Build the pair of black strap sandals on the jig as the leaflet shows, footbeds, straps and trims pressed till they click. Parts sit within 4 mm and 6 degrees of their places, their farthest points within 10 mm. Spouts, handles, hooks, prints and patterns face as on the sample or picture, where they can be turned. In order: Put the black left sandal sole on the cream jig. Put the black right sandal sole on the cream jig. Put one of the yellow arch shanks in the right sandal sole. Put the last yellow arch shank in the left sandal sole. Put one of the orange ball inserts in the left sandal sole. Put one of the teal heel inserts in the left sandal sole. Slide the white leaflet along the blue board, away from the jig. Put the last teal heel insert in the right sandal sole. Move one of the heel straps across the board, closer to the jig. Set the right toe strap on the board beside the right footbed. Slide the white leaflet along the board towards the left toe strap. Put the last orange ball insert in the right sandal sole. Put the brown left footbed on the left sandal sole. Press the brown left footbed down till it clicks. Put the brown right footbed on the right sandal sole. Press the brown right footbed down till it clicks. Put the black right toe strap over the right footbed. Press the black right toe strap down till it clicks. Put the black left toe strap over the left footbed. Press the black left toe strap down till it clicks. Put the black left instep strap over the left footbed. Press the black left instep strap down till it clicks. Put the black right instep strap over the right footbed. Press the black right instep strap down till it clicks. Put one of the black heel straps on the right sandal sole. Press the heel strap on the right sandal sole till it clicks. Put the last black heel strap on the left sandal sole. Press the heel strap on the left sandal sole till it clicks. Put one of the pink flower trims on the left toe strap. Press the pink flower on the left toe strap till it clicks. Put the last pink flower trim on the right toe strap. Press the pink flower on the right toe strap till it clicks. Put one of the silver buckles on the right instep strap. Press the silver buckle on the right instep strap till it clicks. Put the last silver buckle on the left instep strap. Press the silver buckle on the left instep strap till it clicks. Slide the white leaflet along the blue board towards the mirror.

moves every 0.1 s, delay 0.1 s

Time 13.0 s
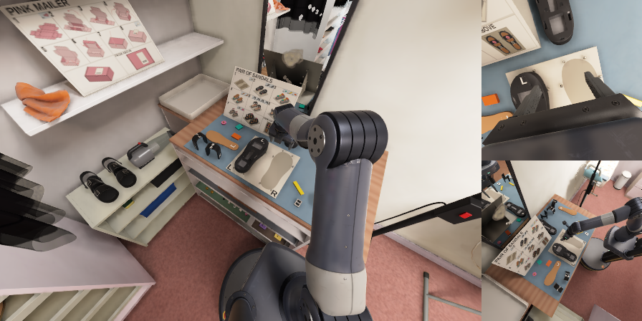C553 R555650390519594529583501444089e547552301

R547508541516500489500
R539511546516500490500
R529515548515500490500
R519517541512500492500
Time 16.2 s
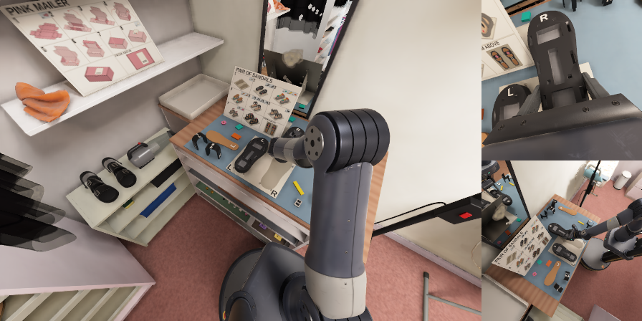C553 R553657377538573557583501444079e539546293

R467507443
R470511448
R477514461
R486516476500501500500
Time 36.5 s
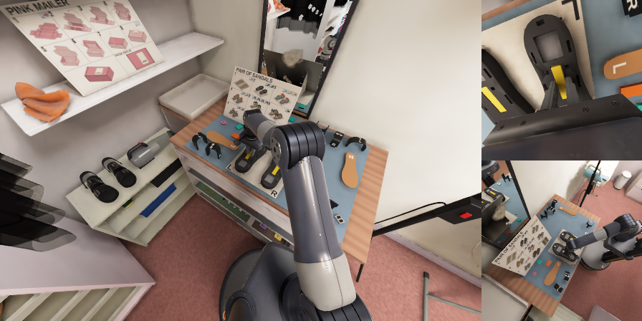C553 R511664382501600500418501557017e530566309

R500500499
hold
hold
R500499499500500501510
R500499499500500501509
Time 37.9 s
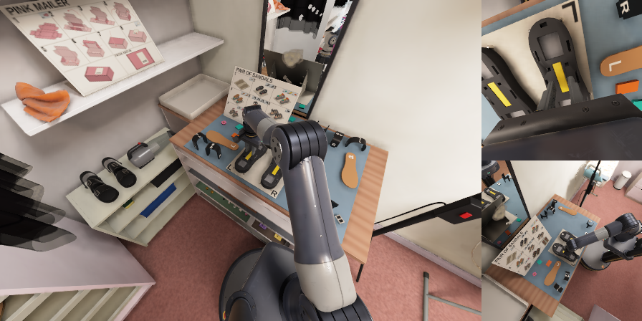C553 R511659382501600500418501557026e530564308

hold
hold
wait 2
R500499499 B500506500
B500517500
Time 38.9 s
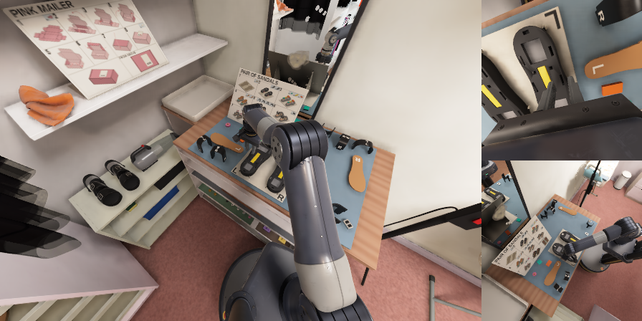C553 R510658382501600500418500557026e527564310

B500562501
B500565500
B500564500
B500562501
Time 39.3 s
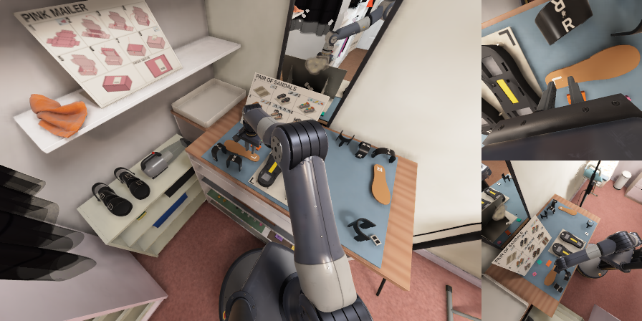C553 R511658382501600500418501557026e527564310

B500557501
B500551500
B500541500
B500530500
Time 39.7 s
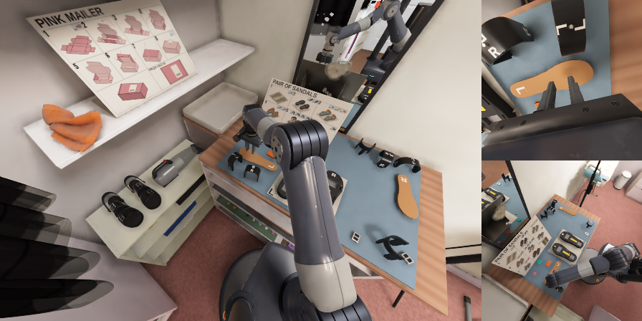C553 R511658382501600500418501557026e529564308

B500517500
hold
hold
hold
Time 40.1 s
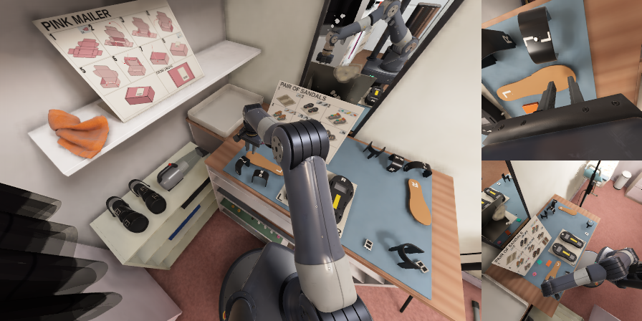C553 R511658382501600500418501557026e531564307

hold
R509497499500500500539
R520494499
R534497500
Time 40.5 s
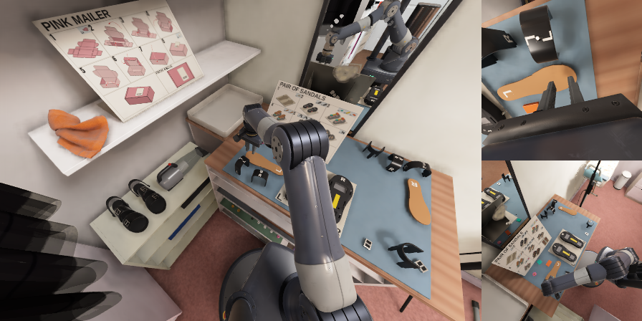C553 R514657382501600500418501557032e532563307

R545503499500501500500
R551508499
R551511499500501501500
R549514499
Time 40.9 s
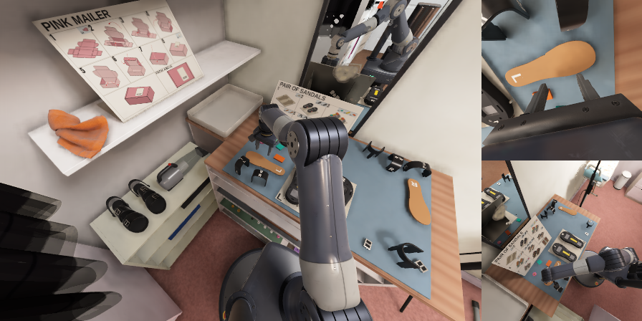C553 R533660382500600500419500558065e542562308

R545515499500501500500
R532514499
R519512499
R509507499
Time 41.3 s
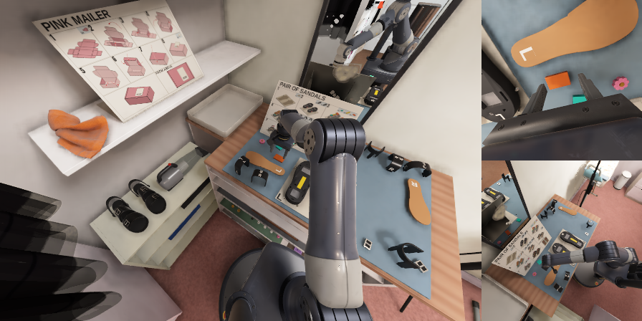C553 R549666383500600500419500559065e550564310

R503502499
hold
R500499499
R500500499
R501506499501501500500
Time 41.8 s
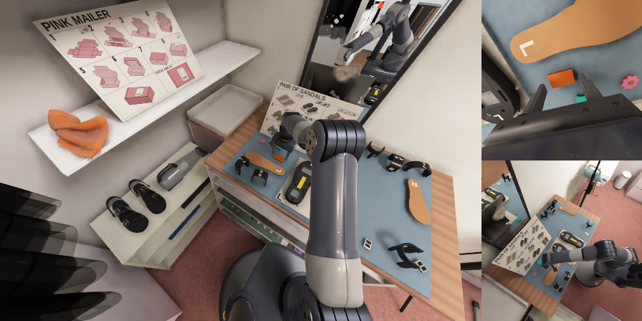C553 R551668383500600500419500559065e550565311

R501511499
R501511498
R500508499
R500504499
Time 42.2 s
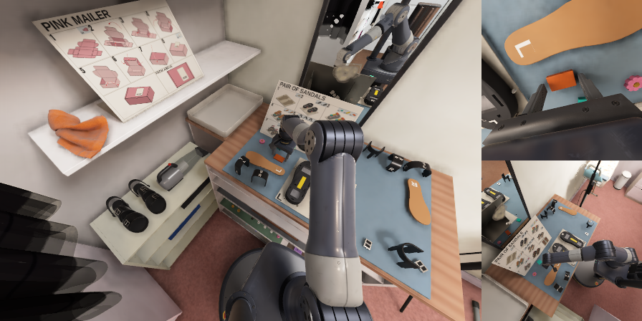C553 R551672383500600500420500560065e550567312

hold
hold
R500499498501500500460
R500499498501500500460
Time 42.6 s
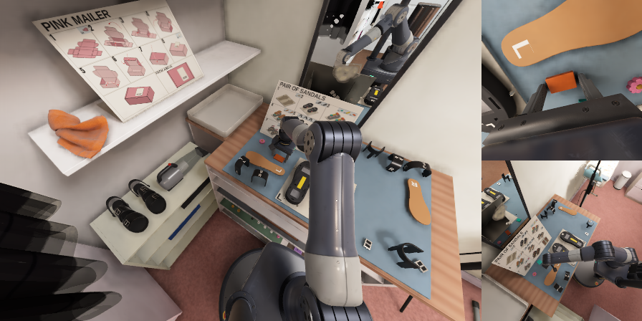C553 R551673383500600501420499560065e550567312

R500498499500500500460
R500499500500500500460
R500499499500500500490
R500499498500500500490
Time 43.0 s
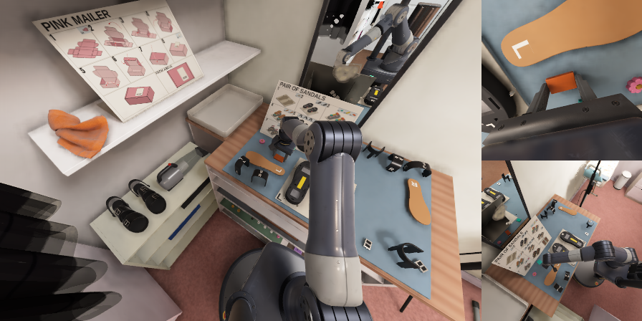C553 R551673383500600501420500560053e550567312

R501497499500500500490
R502488498
R505478495
R516471485501500499500
R529469475501499497500
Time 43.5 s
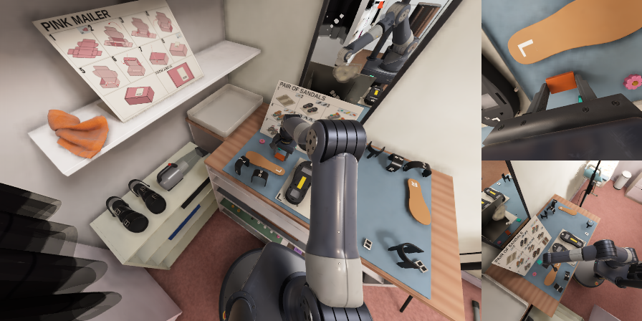C553 R552667381500600501420500560053e551561308

R539476467501499496500
R544485462501499496500
R545492461501499496500
R542498464501499496500
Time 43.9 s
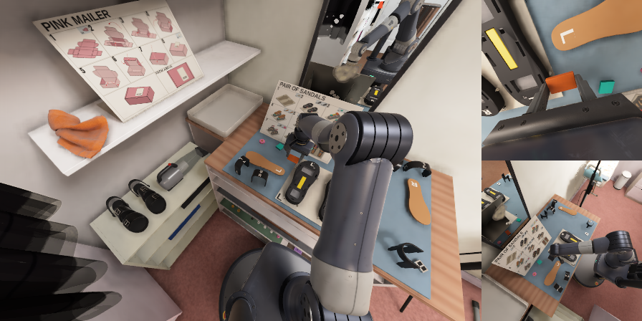C553 R569658367505600503419502558053e558549296

R531504473501499497500
R520507482501499498500
R509506491
R503502497500500499500
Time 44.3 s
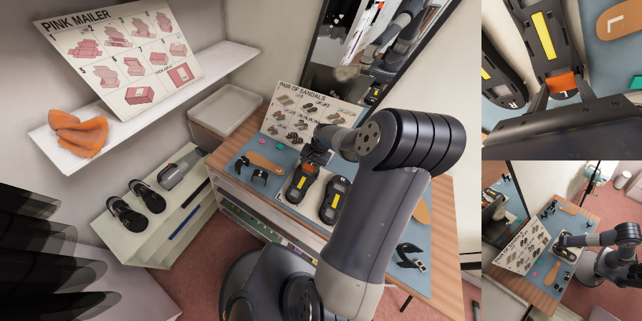C553 R581660357509599505418504558053e562546293

hold
hold
R499502499500501500500
R499505499
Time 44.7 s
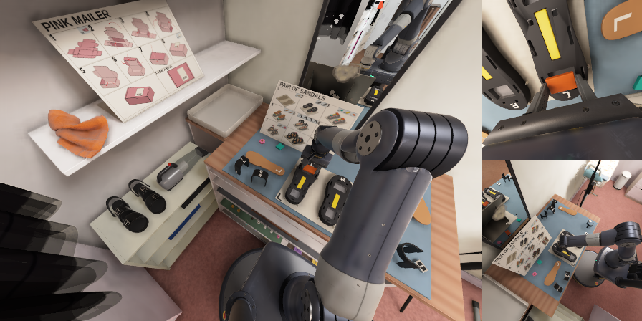C553 R582661357510599505418505558053e562546293

R499506499
R499504499
R498502498
R497500498499500501500
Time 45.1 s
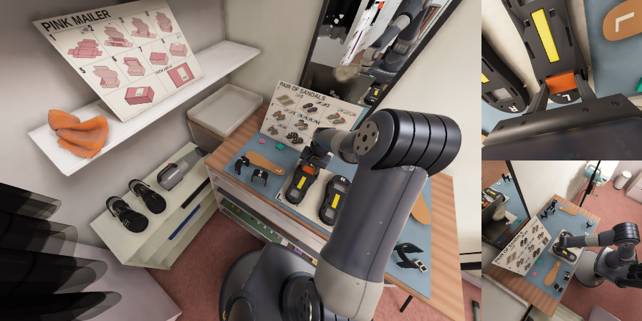C553 R581663357510599505419505558053e562547294

R498500499498500504500
R501502499498500506500
R502502499498500507500
R501502500498500506500
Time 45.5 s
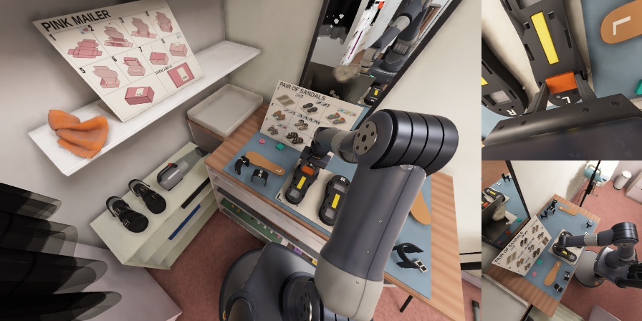C553 R581664357504600502419502558053e564549295

R501502499
hold
R501499499
hold
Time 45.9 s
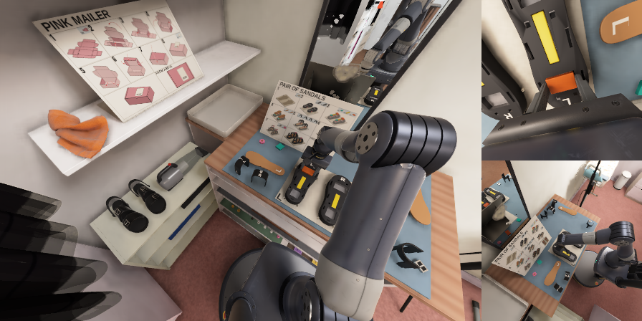C553 R581665357500600500419500558053e565550296

hold
hold
R500500499500500500510
R500500499500500500509
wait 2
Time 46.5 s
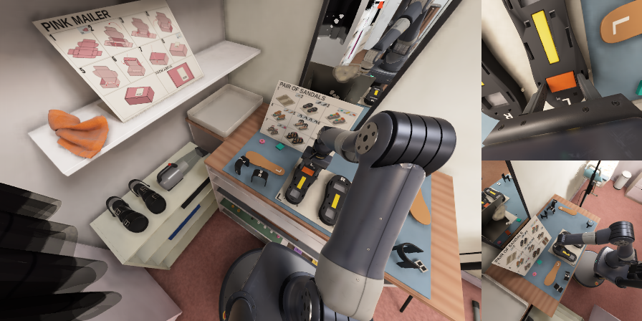C553 R581665357500600500419500558062e565550296

R500496499
R500490499
R500488499
hold
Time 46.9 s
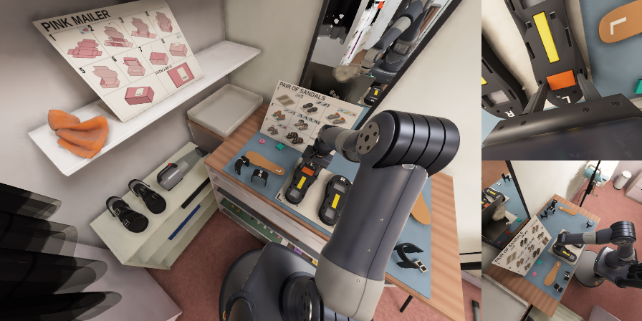C553 R581662357500600500419500558062e565548295

hold
hold
hold
R496494506500502500485
R491489516500503500500
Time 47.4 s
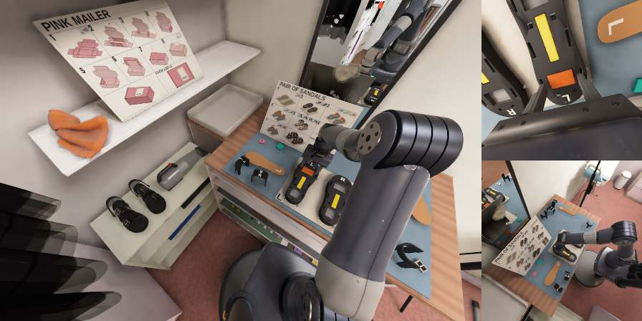C553 R581661358500600500419500558061e564549295

R483491529500504500500
R478496540500505500500
R474500546501506500500
R473503548501507500500
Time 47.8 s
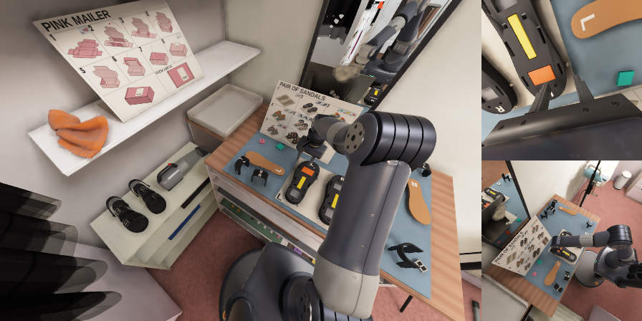C553 R573658372500600500423500564047e560556303

R473506548500507500500
R474508546500507500500
R476510542501506500500
R480512537501505500500
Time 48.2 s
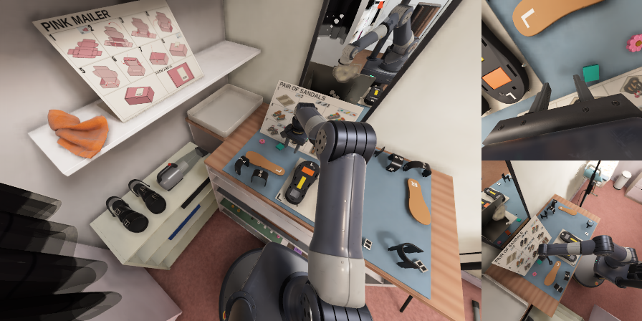C553 R561662392500600499430500571047e554574315

R485513527501504500500
R491513516
R496507507
hold
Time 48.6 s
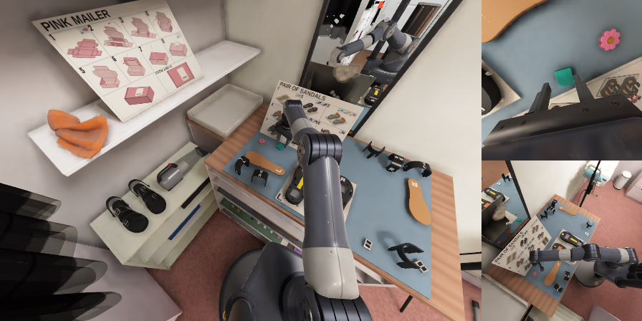C553 R555667402500600500433500574047e552587321

hold
hold
R500506499501501501500
R500512500
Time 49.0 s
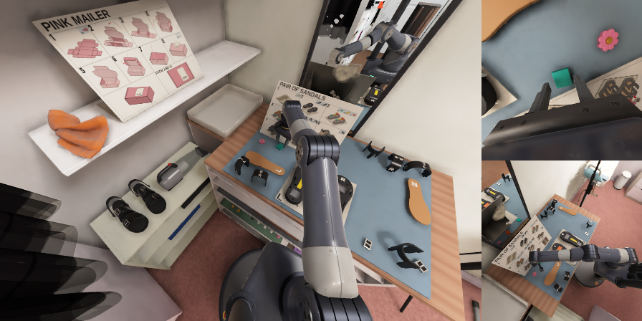C553 R555668403500600500433500574047e552587321

R500512499
R500507499
hold
R500500499
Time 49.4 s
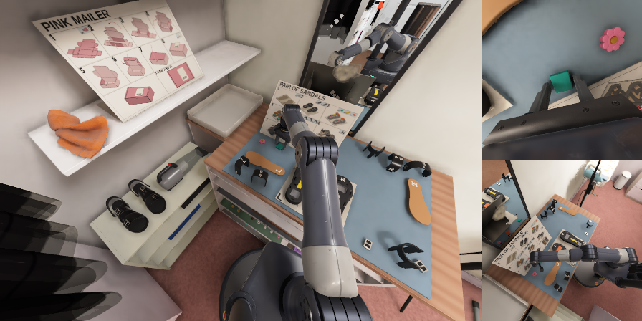C553 R555673403499600501434499575047e552589322

hold
hold
R501499499500500500460
R501499499500500500460
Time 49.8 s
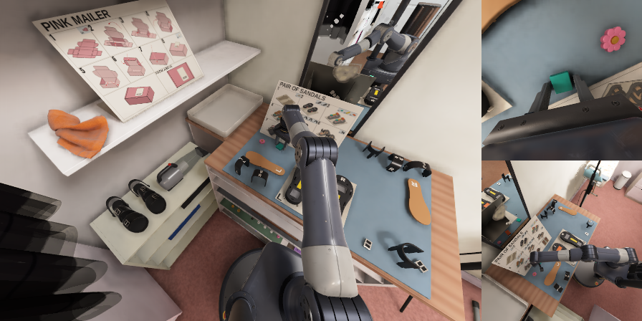C553 R555673403499600501434499575041e552589322

R500499499500500500460
R500499498
R500497497
R501490492
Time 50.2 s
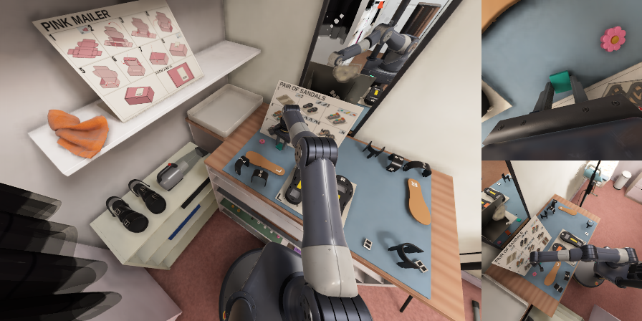C553 R555672403499600501434499575035e552589322

R501482485500499501500
R502479474500497501500
R503481463500496501500
R503483455500496502500
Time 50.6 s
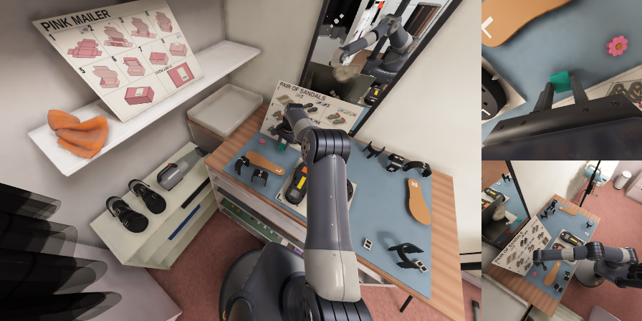C553 R556665393498600501431498573035e553572315

R503484450500496502500
R503486445499495502500
R503487442499495503500
R504489440499495503500
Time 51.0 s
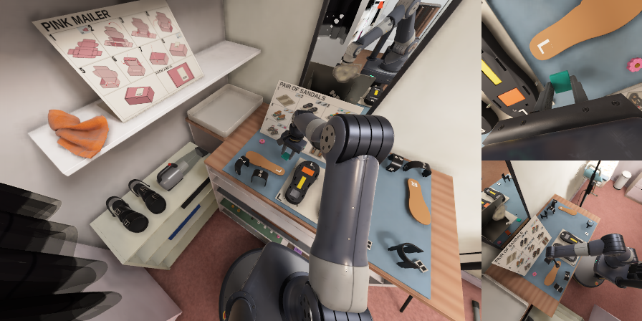C553 R557659371495600501427495568035e555553301

R504491440499495502500
R504494440499495502500
R504495440499494503500
R504499442499495503500
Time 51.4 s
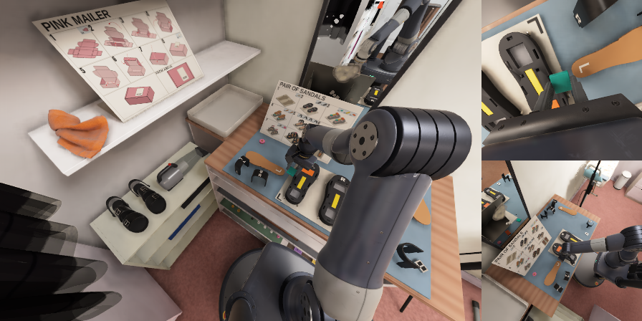C553 R559657345491600500422493562035e556539285

R503503448499496502500
R502508461499497501500
R502510477500498501500
R501508489
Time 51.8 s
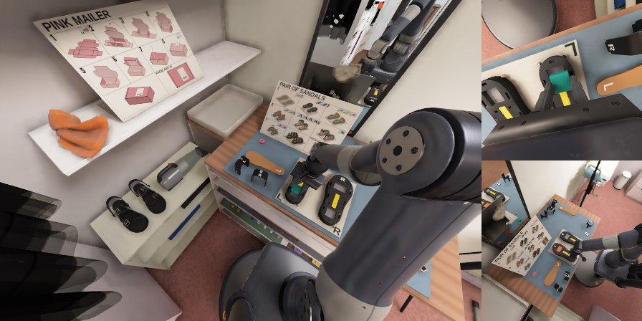C553 R560660329489599499419491558035e557535278

hold
hold
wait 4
R500500500
hold
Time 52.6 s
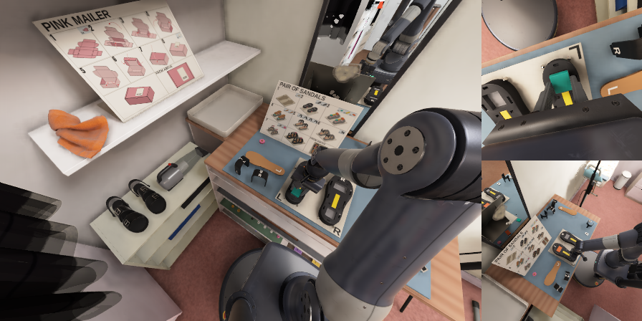C553 R560661328489599499419491558035e557535278

hold
hold
R501502500
R501505500499499500500
R501505499
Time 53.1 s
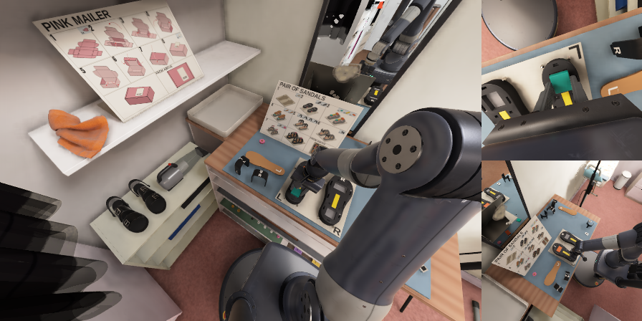C553 R560662328488599498419491557035e558536279

R501504499500500500500
R502502499
R504501500
R502501500501500496500
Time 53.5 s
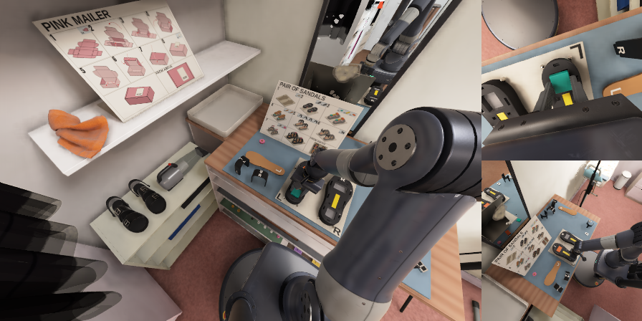C553 R561663328488599498419492558035e558537280

R500502499501500493500
R498502499501500492500
R499502499501500494500
R499502499
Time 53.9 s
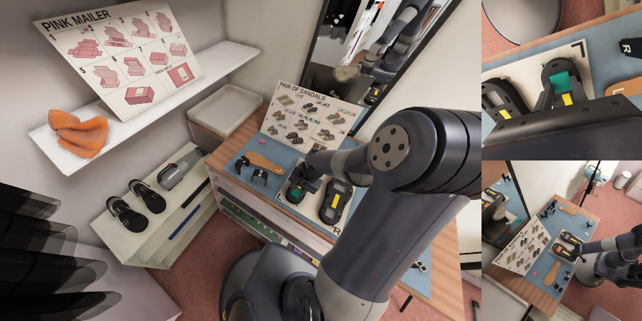C553 R561664328499600500418499557035e555536280

R499501499500500499500
hold
R500500499
hold
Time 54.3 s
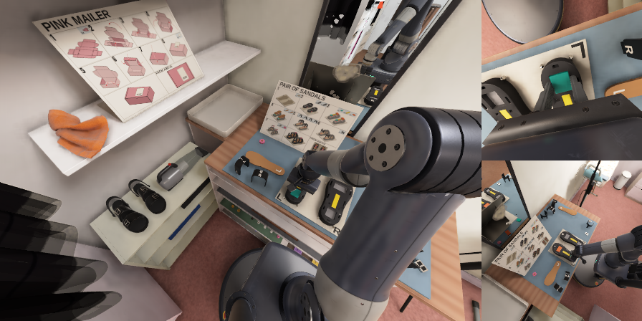C553 R560665328500600500418500557035e555537281

hold
R500499499500500500537
hold
hold
R501500499
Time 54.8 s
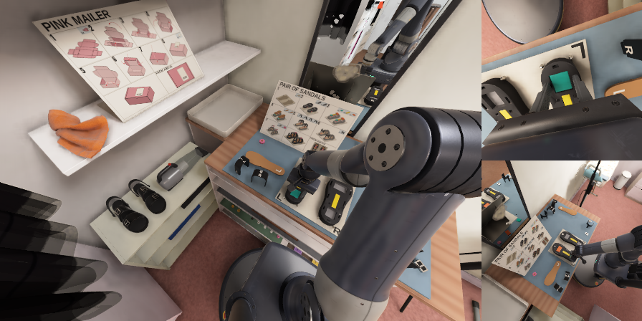C553 R560665328500600500418500557053e555537281

hold
hold
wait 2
R501498500
R505490503501502499500
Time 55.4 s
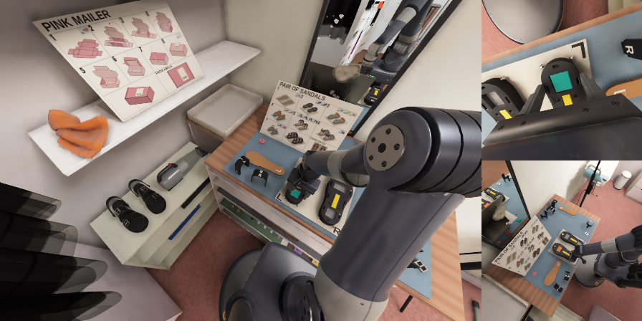C553 R560665328500600500418500557072e555537281

R510480507503506498500
R521473516506513497500
R532470525508519496500
R540469532510524496500
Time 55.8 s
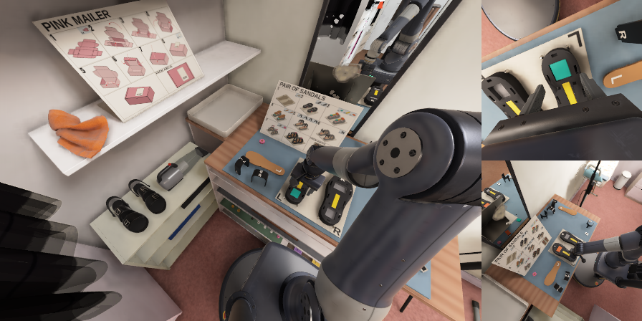C553 R567656334504600506427499568072e556534275

R544471535511526496500
R546473537513526497500
R546475536514526497500
R547476537515527498500
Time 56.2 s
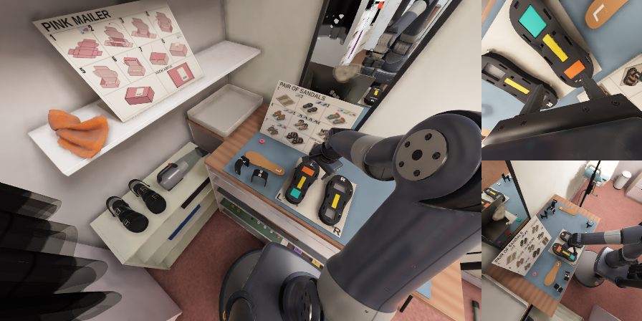C553 R586644349513597519457488590072e561534275

R547477538516527499500
R547479538517527501500
R548481538518526501500
R548484538519525502500
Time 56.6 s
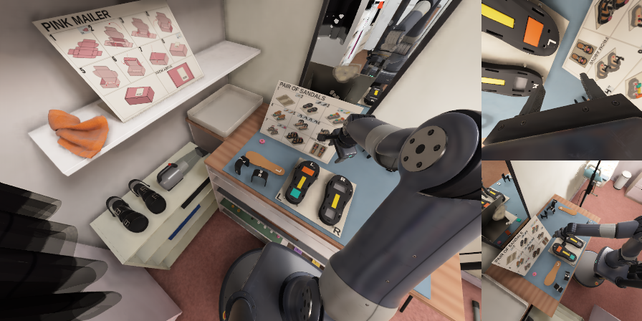C553 R606634366523591534496466594072e567538279

R548486538520525503500
R548490538520524505500
R545497537520522505500
R536515528516517504500
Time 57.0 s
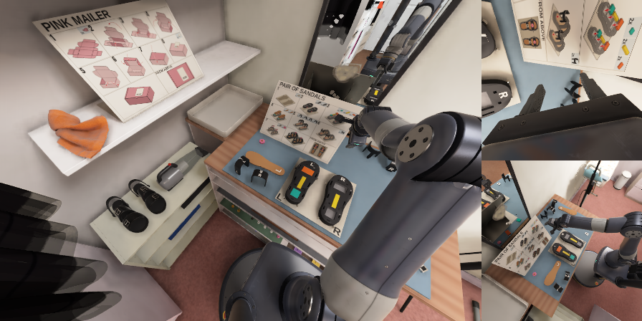C553 R626629383533581548531442576072e575546288

R522530518511511503500
R511532508506506501500
R502524502
R499513499
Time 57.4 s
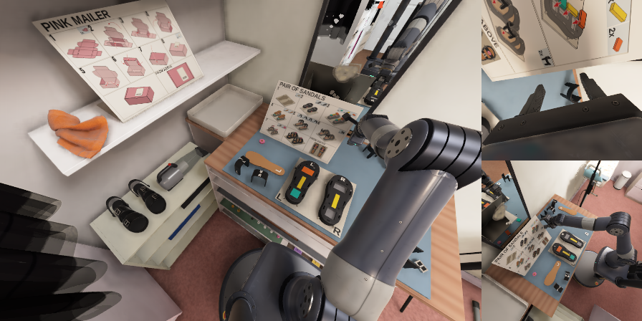C553 R635640390538576553544434562072e579553294

R499504499
hold
hold
hold
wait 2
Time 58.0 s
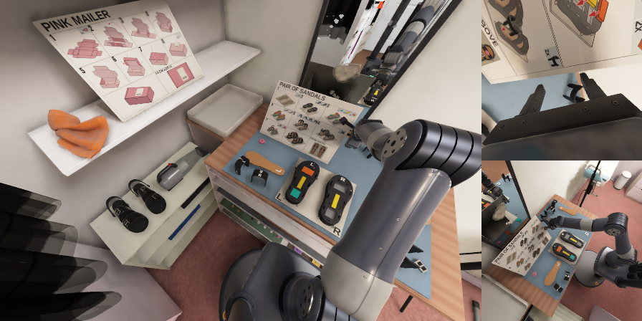C553 R635643390538575554543434562072e580554295

R500499498
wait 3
R494498503
R488498507501500501500
R485499510
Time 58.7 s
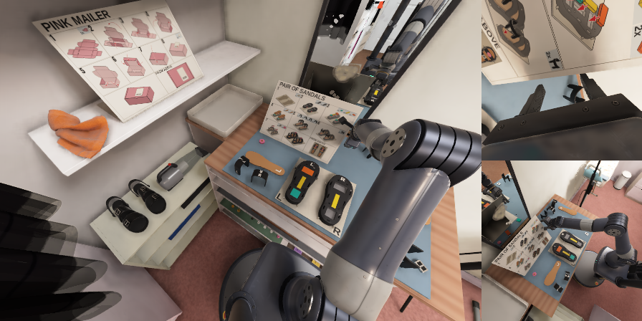C553 R632642392538575554543434562072e579554295

R485499510
R479499514
R472500518500499500500
R466500522
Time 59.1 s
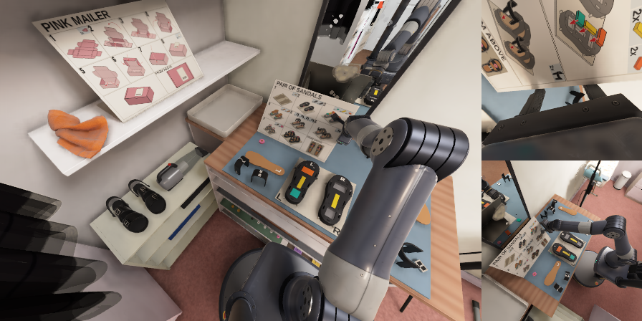C553 R624642398537575554544434561072e575555298

R464499524
R467499522
R472500518
R480500512
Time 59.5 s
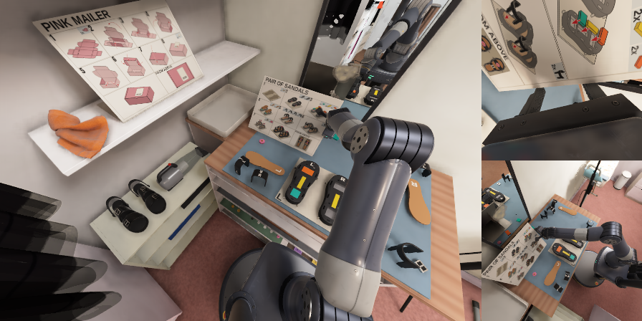C553 R610642407537575554544434561072e568559303

R486499508
hold
R499499500
R507499494
